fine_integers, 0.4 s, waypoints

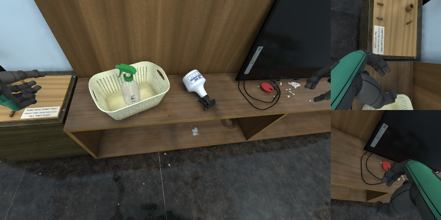R 528 -555 690, 2 1 -100, 94 -35 1, 40, tips 15 19 125, 23 74 126, 7 74 126, -10 40 66, -21 39 60. L 654 279 662, 80 -39 -45, 5 -71 70, 40, tips 15 -20 124, 23 -74 125, 6 -75 125, -10 -40 66, -22 -40 59. Base. Head -10 25. Camera 307 -16 975, 55 -16 -82, -15 -98 9
52784,-55472,68961,25847,17850,354,4016,1472,1879,12464,2317,7381,12562,664,7409,12555,-980,4048,6627,-2098,3890,5983,65383,27942,66182,21710,5015,10651,4003,1487,-1956,12432,2350,-7444,12499,619,-7475,12504,-977,-3981,6577,-2162,-3953,5904,0,0,0,-1738,4378

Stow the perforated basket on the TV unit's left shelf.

52881,-55510,68879,25810,17857,221,3984,1457,1893,12464,2313,7352,12558,616,7408,12562,-982,4047,6632,-2070,3894,5993,65471,28026,66136,21718,5002,10668,3977,1500,-1923,12437,2354,-7466,12481,616,-7463,12549,-984,-4076,6544,-2143,-3963,5901,-1562,-4689,15,-1701,4386
